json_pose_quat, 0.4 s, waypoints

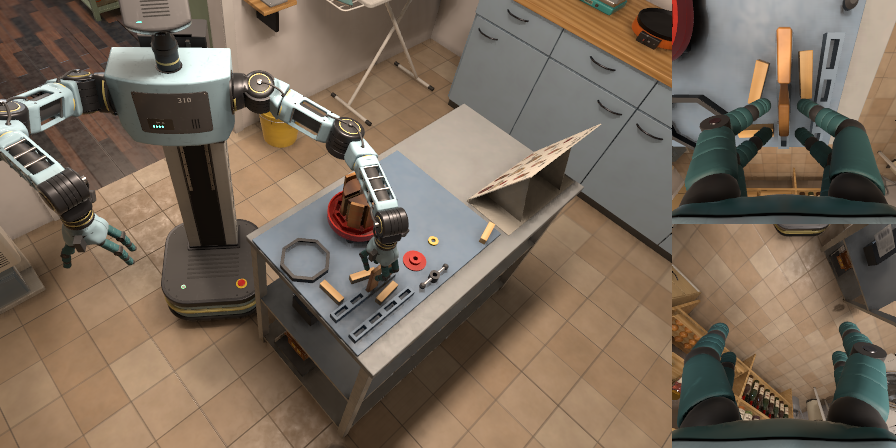R 554 -133 341, 0 0 -100, 0 100 0, 112, tips 19 -66 131, 19 66 131, -19 66 131, -19 -66 131. L 513 545 142, 0 0 -100, 82 57 0, 26, tips 19 21 131, 19 -21 131, -19 -21 131, -19 21 131. Base. Camera 1187 241 1285, -58 14 -80, 12 99 9
{"right": {"position": [0.554, -0.133, 0.341], "rotation": [0.000, -0.001, -1.000, 0.001], "gripper": 0.112, "thumb": [0.019, -0.066, 0.131], "index": [0.019, 0.066, 0.131], "middle": [-0.019, 0.066, 0.131], "ring": [-0.019, -0.066, 0.131]}, "left": {"position": [0.513, 0.545, 0.142], "rotation": [0.000, -0.466, -0.885, 0.000], "gripper": 0.026, "thumb": [0.019, 0.021, 0.131], "index": [0.019, -0.021, 0.131], "middle": [-0.019, -0.021, 0.131], "ring": [-0.019, 0.021, 0.131]}, "base": [0.000, 0.000, 0.000]}

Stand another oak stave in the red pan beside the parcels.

{"left": {"gripper": 0.012, "thumb": [0.019, 0.014, 0.131], "index": [0.019, -0.013, 0.131], "middle": [-0.019, -0.014, 0.131], "ring": [-0.019, 0.014, 0.131]}}
